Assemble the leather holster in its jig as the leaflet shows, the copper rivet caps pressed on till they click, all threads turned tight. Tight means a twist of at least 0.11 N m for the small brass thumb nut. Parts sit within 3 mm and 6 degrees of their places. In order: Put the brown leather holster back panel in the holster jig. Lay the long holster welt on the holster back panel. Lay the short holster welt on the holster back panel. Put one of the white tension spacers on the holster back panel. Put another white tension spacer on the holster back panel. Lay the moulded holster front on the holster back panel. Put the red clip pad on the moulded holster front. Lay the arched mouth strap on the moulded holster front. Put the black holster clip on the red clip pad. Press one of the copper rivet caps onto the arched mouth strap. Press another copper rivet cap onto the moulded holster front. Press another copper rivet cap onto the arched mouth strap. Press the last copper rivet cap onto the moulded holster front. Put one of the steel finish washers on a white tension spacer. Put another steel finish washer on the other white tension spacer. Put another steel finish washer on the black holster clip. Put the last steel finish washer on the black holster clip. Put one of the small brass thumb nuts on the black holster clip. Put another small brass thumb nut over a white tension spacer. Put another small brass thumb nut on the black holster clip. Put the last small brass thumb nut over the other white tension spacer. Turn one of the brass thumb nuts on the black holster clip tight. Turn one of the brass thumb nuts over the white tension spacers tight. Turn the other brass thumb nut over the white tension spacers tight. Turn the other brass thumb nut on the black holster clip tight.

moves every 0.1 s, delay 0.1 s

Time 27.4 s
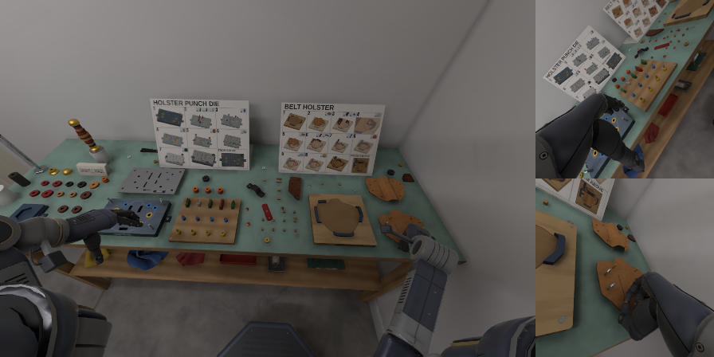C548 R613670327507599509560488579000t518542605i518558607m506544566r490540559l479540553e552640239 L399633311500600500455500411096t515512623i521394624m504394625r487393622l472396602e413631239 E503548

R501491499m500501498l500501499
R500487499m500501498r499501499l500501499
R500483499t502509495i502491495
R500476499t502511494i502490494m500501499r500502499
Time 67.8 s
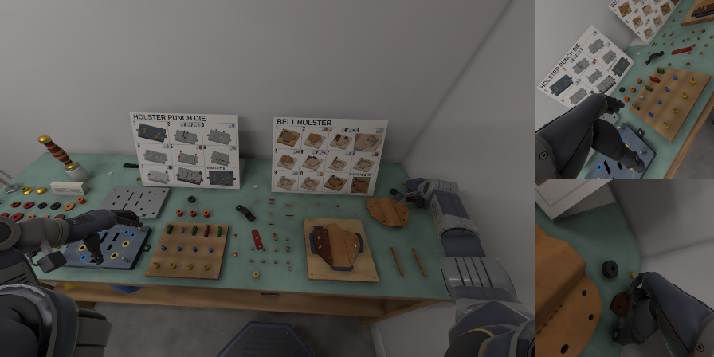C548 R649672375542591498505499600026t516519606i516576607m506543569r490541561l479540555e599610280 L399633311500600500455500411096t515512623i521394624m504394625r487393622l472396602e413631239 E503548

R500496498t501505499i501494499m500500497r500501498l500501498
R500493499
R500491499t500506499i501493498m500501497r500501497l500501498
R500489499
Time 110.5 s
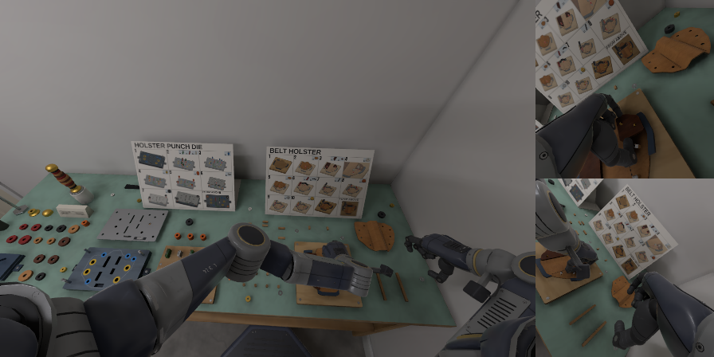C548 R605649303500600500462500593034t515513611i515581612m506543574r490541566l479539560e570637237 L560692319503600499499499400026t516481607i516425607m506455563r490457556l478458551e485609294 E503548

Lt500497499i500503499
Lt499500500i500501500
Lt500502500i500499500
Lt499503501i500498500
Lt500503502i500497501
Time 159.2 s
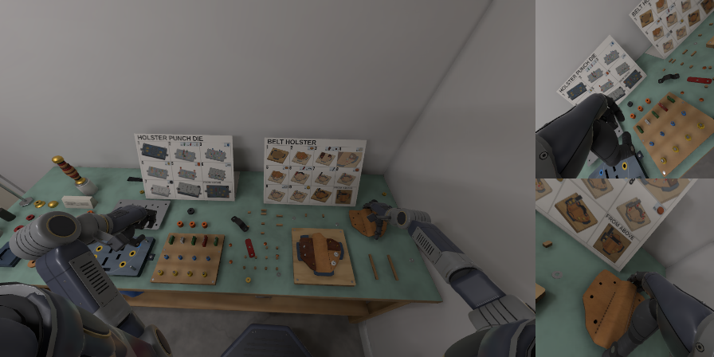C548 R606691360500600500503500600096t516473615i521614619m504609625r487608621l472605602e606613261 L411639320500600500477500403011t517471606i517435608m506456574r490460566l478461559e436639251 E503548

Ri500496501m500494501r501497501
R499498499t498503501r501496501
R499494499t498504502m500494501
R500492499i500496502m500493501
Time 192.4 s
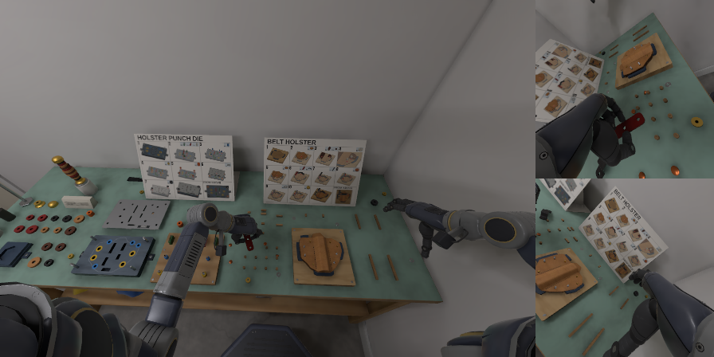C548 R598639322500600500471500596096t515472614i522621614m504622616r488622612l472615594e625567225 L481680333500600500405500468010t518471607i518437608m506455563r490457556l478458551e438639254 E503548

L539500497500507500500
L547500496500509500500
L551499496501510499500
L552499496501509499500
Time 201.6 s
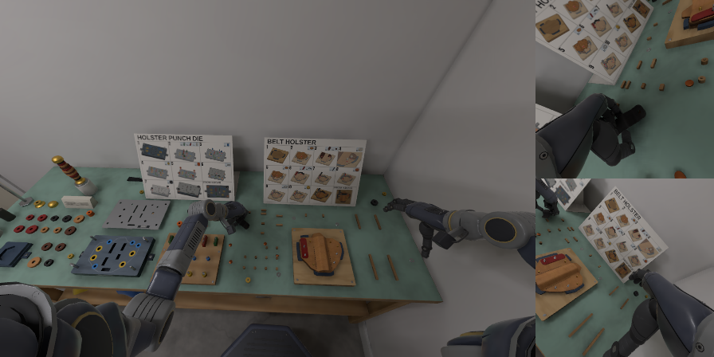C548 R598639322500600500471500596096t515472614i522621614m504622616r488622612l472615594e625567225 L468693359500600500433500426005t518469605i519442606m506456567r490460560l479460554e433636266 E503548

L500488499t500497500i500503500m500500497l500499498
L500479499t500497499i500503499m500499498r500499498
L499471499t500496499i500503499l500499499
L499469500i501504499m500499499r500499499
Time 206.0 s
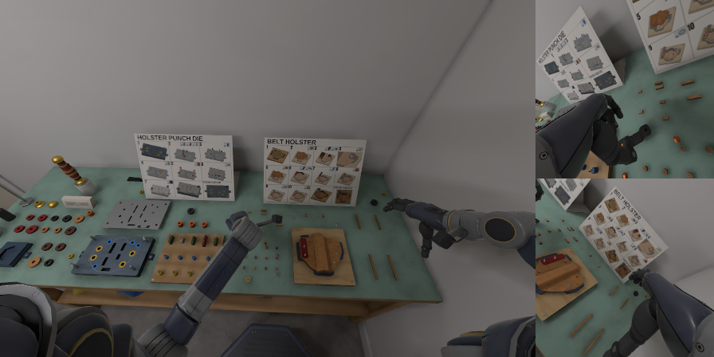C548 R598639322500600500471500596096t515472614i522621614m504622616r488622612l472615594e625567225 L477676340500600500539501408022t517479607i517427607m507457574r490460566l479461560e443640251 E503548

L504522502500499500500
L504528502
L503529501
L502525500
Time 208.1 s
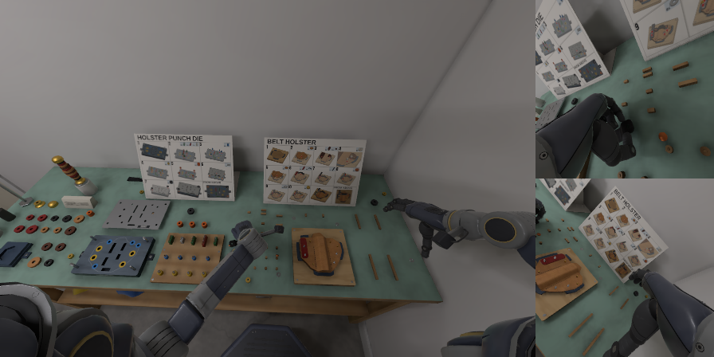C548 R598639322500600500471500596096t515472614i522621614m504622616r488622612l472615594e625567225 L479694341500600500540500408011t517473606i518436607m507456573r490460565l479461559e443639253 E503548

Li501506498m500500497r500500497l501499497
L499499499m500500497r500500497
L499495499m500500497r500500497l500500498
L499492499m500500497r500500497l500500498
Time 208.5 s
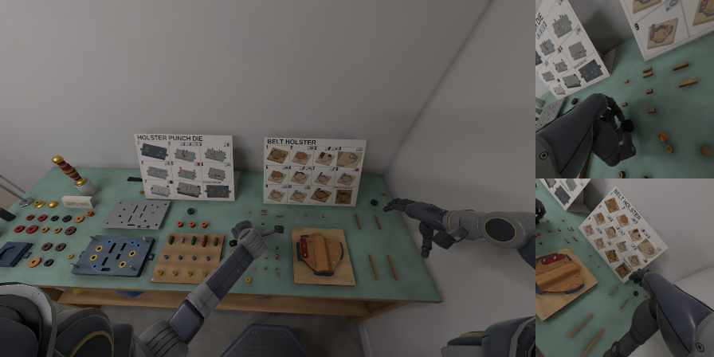C548 R598639322500600500471500596096t515472614i522621614m504622616r488622612l472615594e625567225 L479694341500600500540500408011t518472607i518436608m507456569r491460561l479460555e443639253 E503548

L499490499
L499488500m500500497r499499498l500499498
L499480500
L499471499e497499507
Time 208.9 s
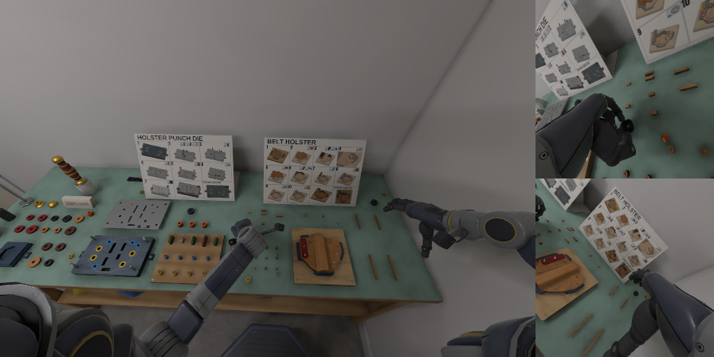C548 R598639322500600500471500596096t515472614i522621614m504622616r488622612l472615594e625567225 L479690341500600500540500408011t518472607i518436608m507456566r490460558l479460553e443639253 E503548

L499468499m500499498r500499499l500499499
L499472499
L500483499
Lr500499499
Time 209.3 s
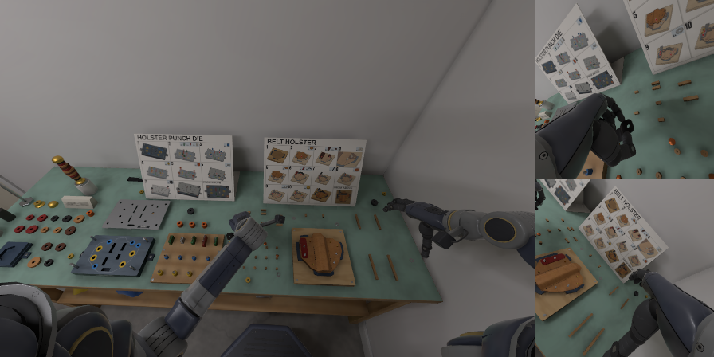C548 R598639322500600500471500596096t515472614i522621614m504622616r488622612l472615594e625567225 L479677341500600501540501408011t518472607i518436608m507456563r490459557l478459552e442639255 E503548

hold
hold
L510500498500502500500
L523500497500504499500
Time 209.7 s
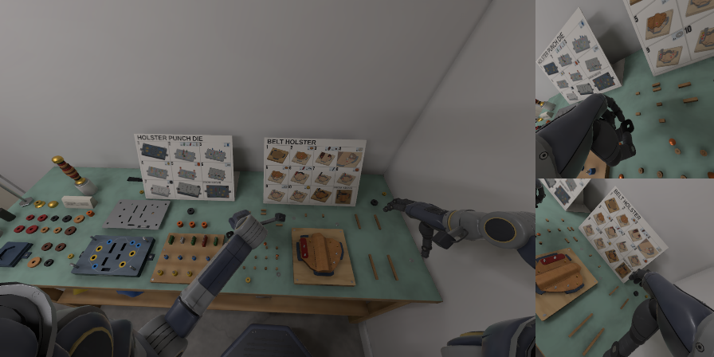C548 R598639322500600500471500596096t515472614i522621614m504622616r488622612l472615594e625567225 L480676341500600500540500408011t518472607i518436608m507455563r490458556l478458551e442639255 E503548

L536499497500506499500
L544499496500508500500
L549499495500509500500
L550500495500510499500
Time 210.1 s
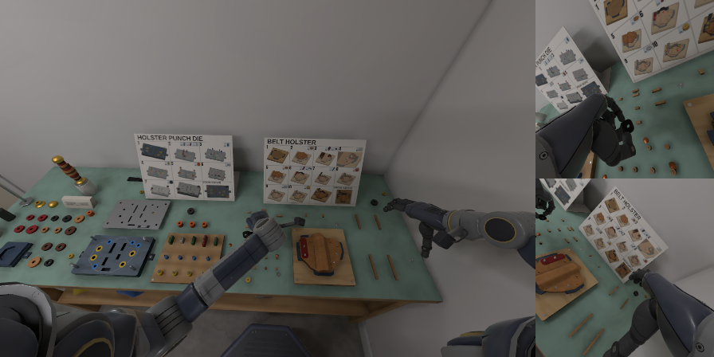C548 R598639322500600500471500596096t515472614i522621614m504622616r488622612l472615594e625567225 L497676340500600500530500405011t518472607i518436608m507455563r490458556l478458551e443638264 E503548

L550499495500510499500
L550499495500509499500
L550499495500509499500
L549499495500510499500
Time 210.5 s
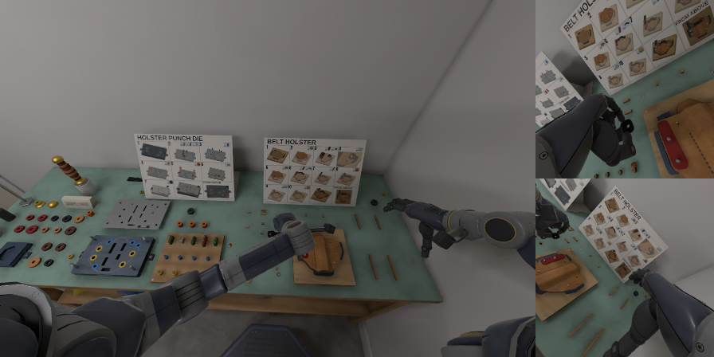C548 R598639322500600500471500596096t515472614i522621614m504622616r488622612l472615594e625567225 L520676338500600500516500401011t518472607i518436608m507455563r490458556l478458551e451633277 E503548

L549499495500510499500e529483521
L548500495500509498500e530482518
L540503496500508498500
L530508496500507499500
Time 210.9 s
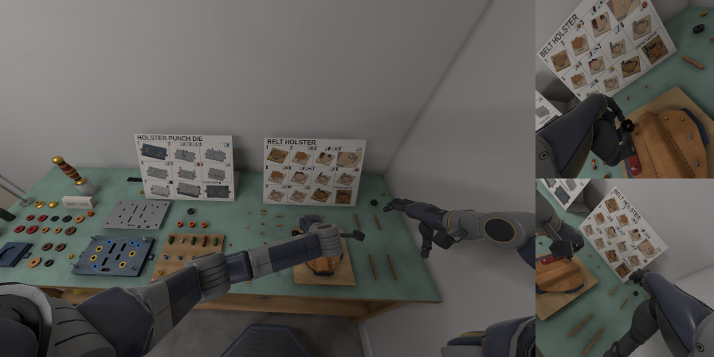C548 R598639322500600500471500596096t515472614i522621614m504622616r488622612l472615594e624567225 L542677336501600500501500400011t518472607i518436608m507455563r490458556l478458551e464626287 E503548

L516514498
L505517499
L500511499
hold
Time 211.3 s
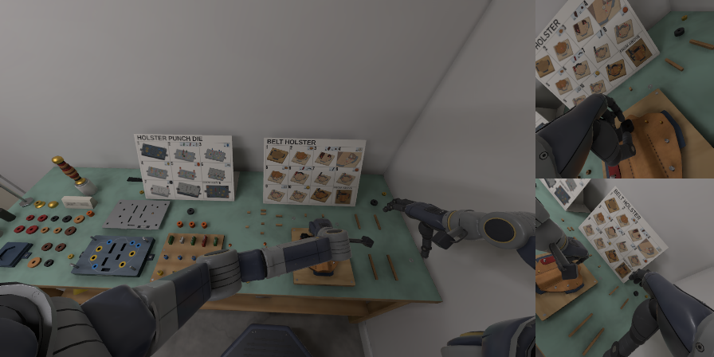C548 R597639322500600500471500596096t515472614i522621614m504622616r488622612l472615594e624567225 L549683336501600500497500400011t518472607i518436608m507455563r490458556l478458551e471623287 E503548

hold
hold
hold
L500500500500502493500
L500499500500503487500
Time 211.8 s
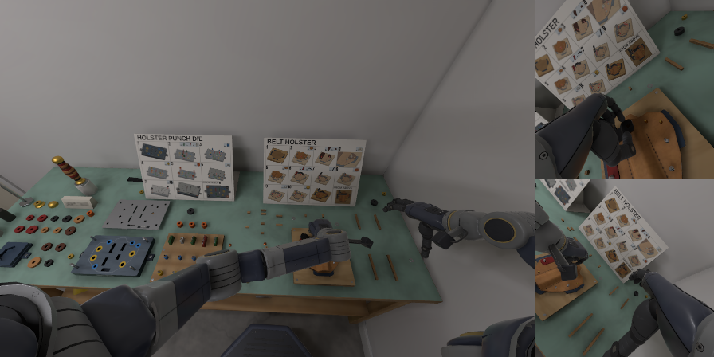C548 R597639322500600500471500596096t515472614i522621614m504622616r488622612l472615594e624567225 L549683336503600500496500400011t518472607i518436608m507455563r490458556l478458551e471623287 E503548

L499499499500502491500
hold
hold
hold
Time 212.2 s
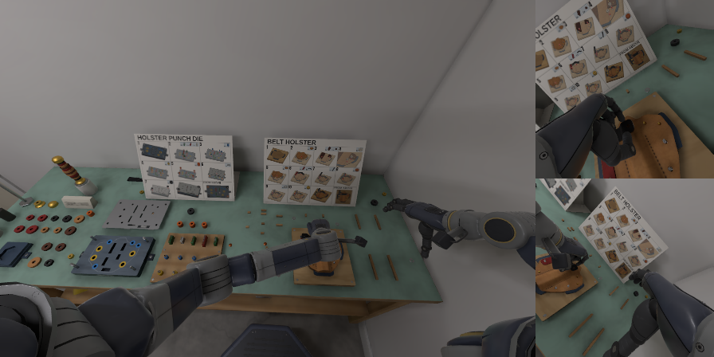C548 R598639322500600500471500596096t515472614i522621614m504622616r488622612l472615594e625567225 L550683336514599500494500400011t518472607i518436608m507455563r490458556l478458551e466627285 E503548

hold
hold
hold
L500499499500499507500
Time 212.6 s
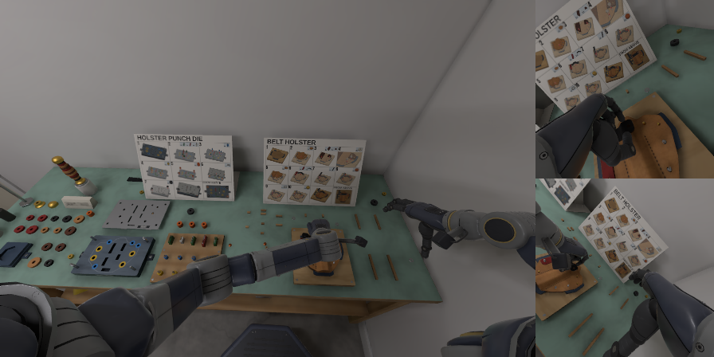C548 R597639322500600500471500596096t515472614i522621614m504622616r488622612l472615594e624567225 L550683336514599500494500400011t518472607i518436608m507455563r490458556l478458551e465627285 E503548

L502499499500498513500
L502498499500498510500
L500499499
L498501499
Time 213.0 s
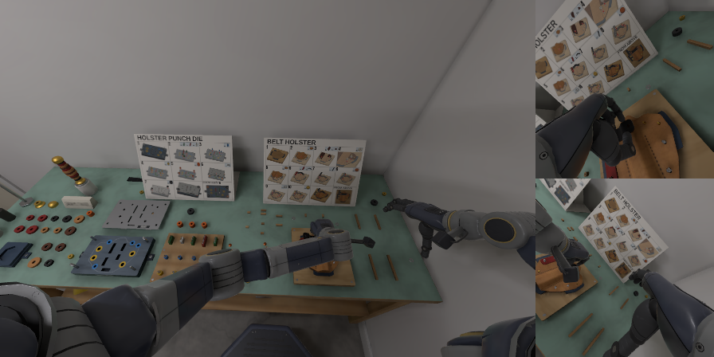C548 R597639322500600500471500596096t515472614i522621614m504622616r488622612l472615594e624567225 L550683336500600500496500400011t518472607i518436608m507455563r490458556l478458551e472623287 E503548

L498501499
L498502499
L499503499
L500504499
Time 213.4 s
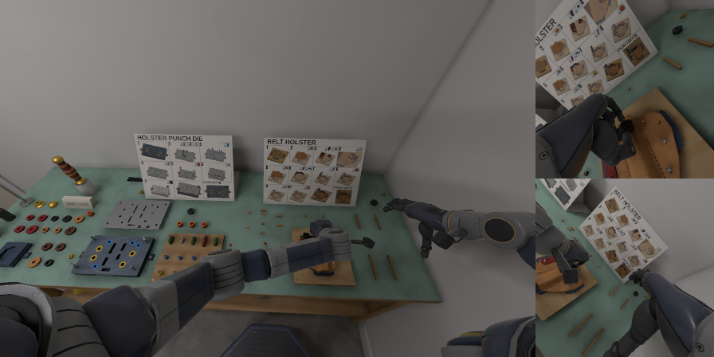C548 R597639322500600500471500596096t515472614i522621614m504622616r488622612l472615594e625567225 L550684336500600500496500400011t518472607i518436608m507455563r490458556l478458551e473622287 E503548

L500505499
hold
hold
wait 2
L498498499
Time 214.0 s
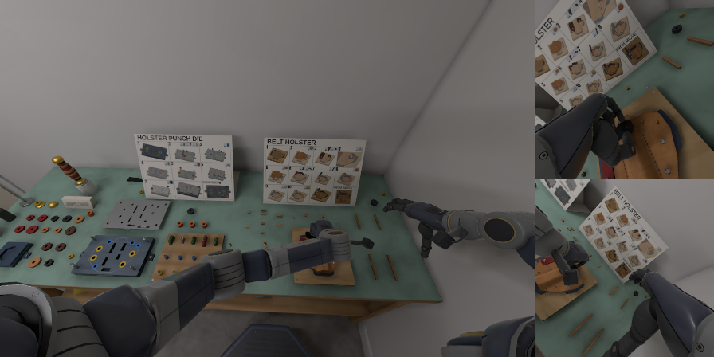C548 R597639322500600500471500596096t515472614i522621614m504622616r488622612l472615594e624567225 L550685336501600500496500400011t518472607i518436608m507455563r490458556l478458551e473622287 E503548

L498494499
L499490499
L499490499
L499493499
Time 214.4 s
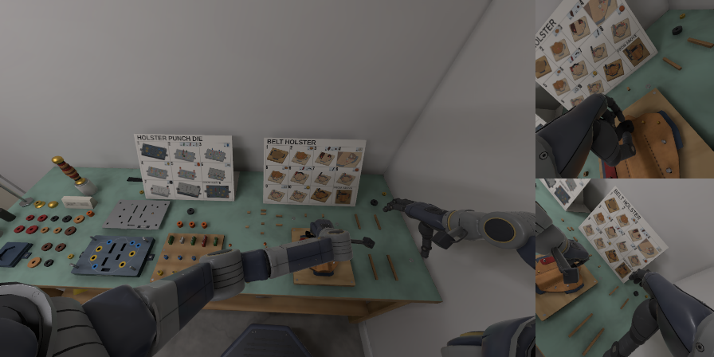C548 R597639322500600500471500596096t515472614i522621614m504622616r488622612l472615594e624567225 L550683336500600499496500400011t518472607i518436608m507455563r490458556l478458551e473622287 E503548

hold
hold
hold
hold
L500502499501500506500
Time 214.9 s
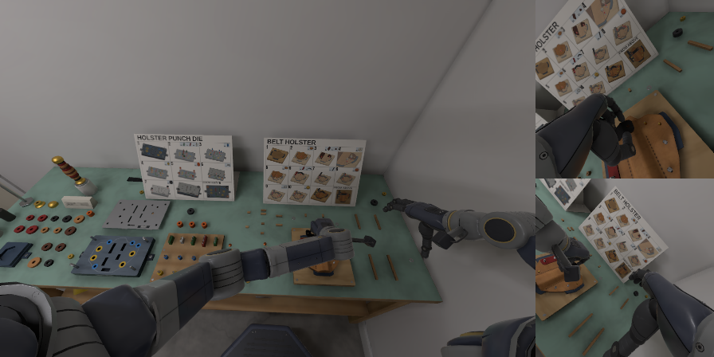C548 R597639322500600500471500596096t515472614i522621614m504622616r488622612l472615594e624567225 L550682336500600499496500400011t518472607i518436608m507455563r490458556l478458551e472622288 E503548

L502504499502499511500t499497498r500499499
L502503498501499508500
hold
L499500499
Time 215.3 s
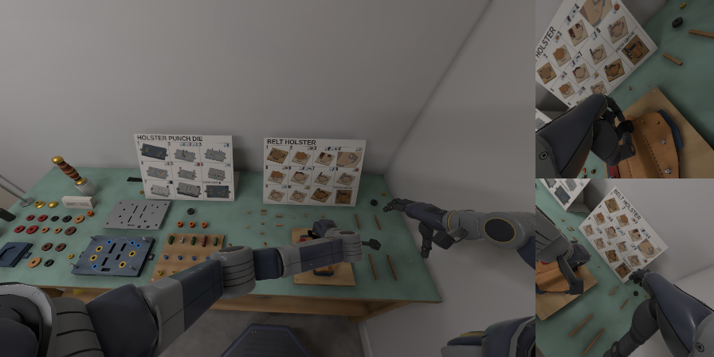C548 R597639322500600500471500596096t515472614i522621614m504622616r488622612l472615594e624567225 L550683336489599501497500400011t518472607i518435608m507455563r490457556l478458551e479619288 E503548

L498501500
L498502499
L499503499
L500505499
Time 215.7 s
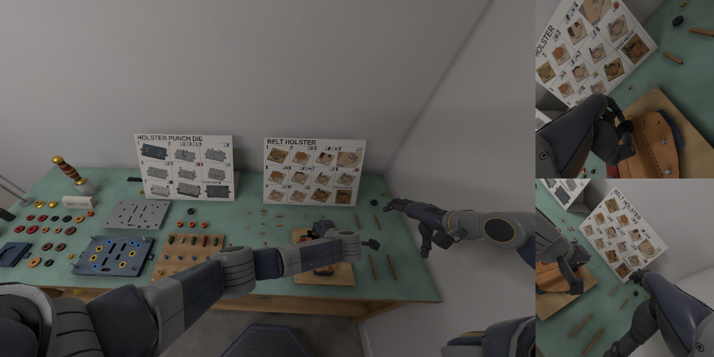C548 R597639322500600500471500596096t515472614i522621614m504622616r488622612l472615594e624567225 L551684336490599501497500400011t517472607i518435608m507455563r490457556l478458551e480619288 E503548

L500505499
hold
hold
hold
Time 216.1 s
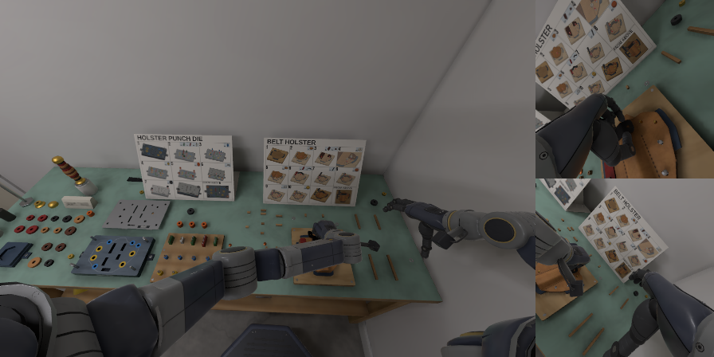C548 R597639322500600500471500596096t515472614i522621614m504622616r488622612l472615594e624567225 L551686336490599501497501400011t517472607i518435608m507455563r490457556l478458551e480619287 E503548

L497497499
L497492499
L499489499
L500490499
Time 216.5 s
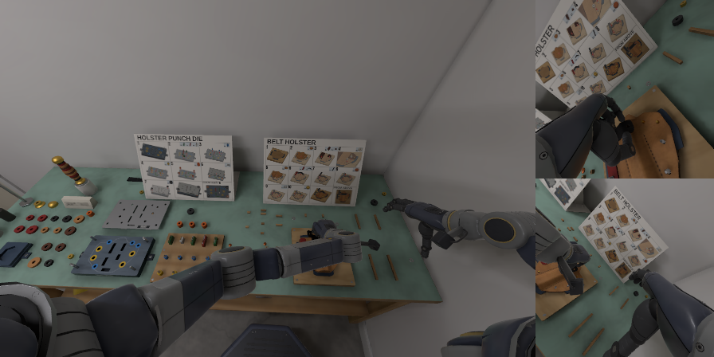C548 R597639322500600500471500596096t515472614i522621614m504622616r488622612l472615594e624567225 L550684336490599501497500400011t517472607i518435608m507455563r490457556l478458551e479619287 E503548

L499493499
hold
hold
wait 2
L503502498500501498500
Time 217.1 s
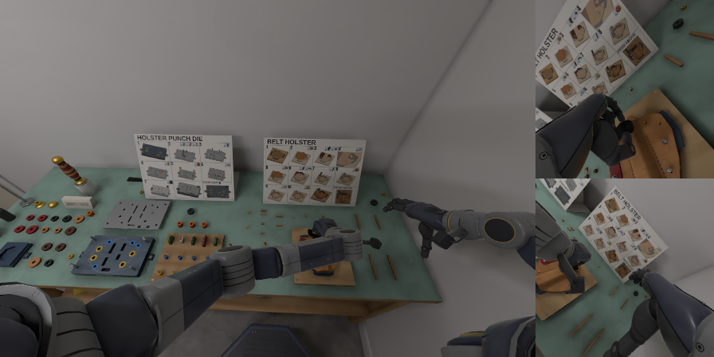C548 R597639322500600500471500596096t515472614i522621614m504622616r488622612l472615594e624567225 L550682336490599501497500400011t517472607i518435608m507455563r490457556l478458551e479619288 E503548

L506505498499503496500
L503504498
hold
L499499499
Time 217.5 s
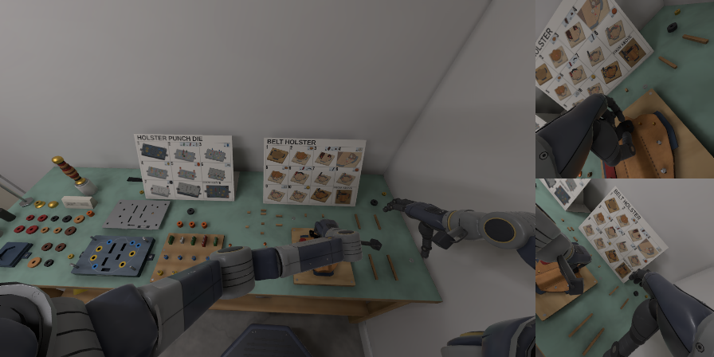C548 R597639322500600500471500596096t515472614i522621614m504622616r488622612l472615594e624567225 L552683336493600500495499400011t517472607i518435608m507455563r490457556l478458551e479619288 E503548

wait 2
L500500499501499508500
L500501500502499515500
L501500499502499515500
L500500499501499512500
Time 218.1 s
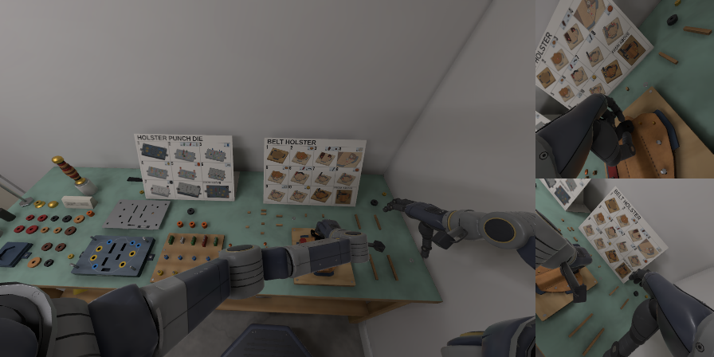C548 R598639322500600500471500596096t515472614i522621614m504622616r488622612l472615594e625567225 L553684336482598501496500400011t517472607i518435608m507455563r490457556l478458551e486615287 E503548

L499500499501499510500
L498499499501499508500
hold
hold
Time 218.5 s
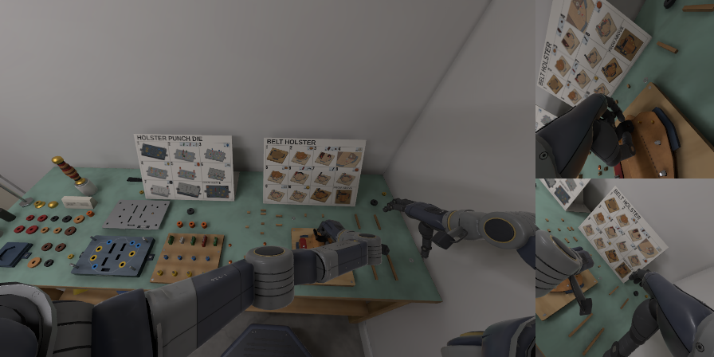C548 R597639322500600500471500596096t515472614i522621614m504622616r488622612l472615594e624567225 L552684336466594502497501400011t517472607i518435608m507455563r490457556l478458551e501604281 E503548

hold
L497499499
hold
hold
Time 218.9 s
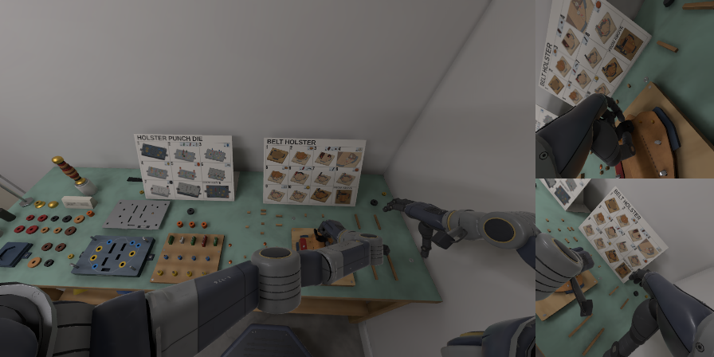C548 R597639322500600500471500596096t515472614i522621614m504622616r488622612l472615594e624567225 L552684336465594502497501400011t517472607i518435608m507455563r490457556l478458551e502604280 E503548

hold
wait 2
L497498498
hold
hold
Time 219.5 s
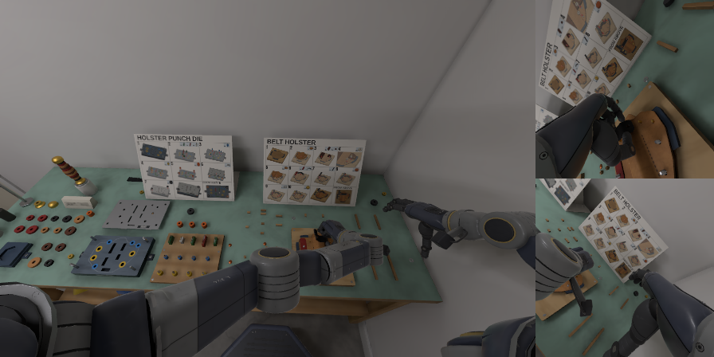C548 R597639322500600500471500596096t515472614i522621614m504622616r488622612l472615594e624567225 L552684336465594502497501400011t517472607i518435608m507455563r490457556l478458551e500604281 E503548

hold
L498498498500500501500
hold
hold
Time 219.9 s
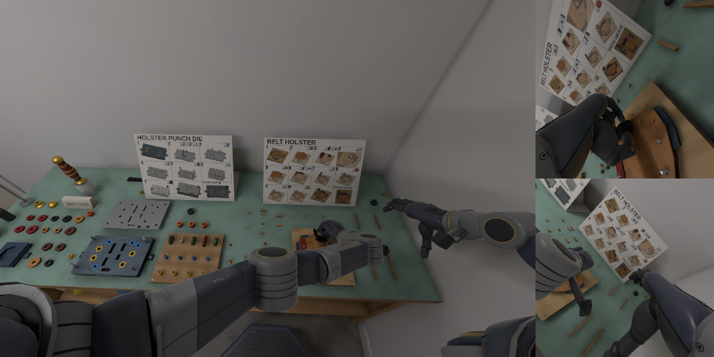C548 R597639322500600500471500596096t515472614i522621614m504622616r488622612l472615594e624567225 L552684336465594502497501400011t517472607i518435608m507455563r490457556l478458551e501604280 E503548

hold
Ri500500501 L497499499
Rt500502501i499498502m500492502r500498501
Rt500506504i497493505m499463501r499481504l500497503 L498499499
